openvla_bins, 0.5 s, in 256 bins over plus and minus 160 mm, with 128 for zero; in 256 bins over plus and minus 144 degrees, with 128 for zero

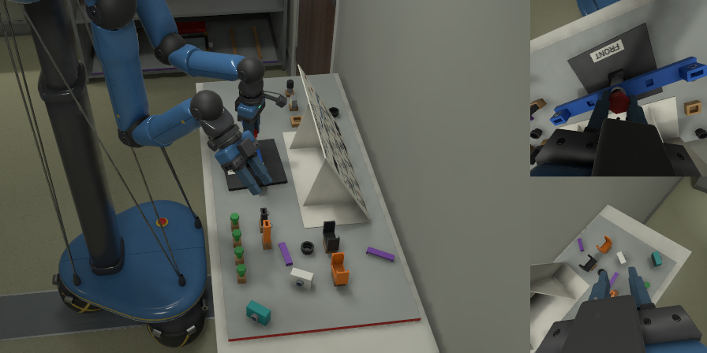R -11 19 1489, 55 80 23, -58 56 -59, 33. L -39 -129 1867, 0 72 70, 38 -64 66, 30. Base. Camera 1348, 0 -72 -70

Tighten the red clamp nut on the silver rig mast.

128 128 128 128 128 128 90 128 128 128 128 128 128 127 128 128 128
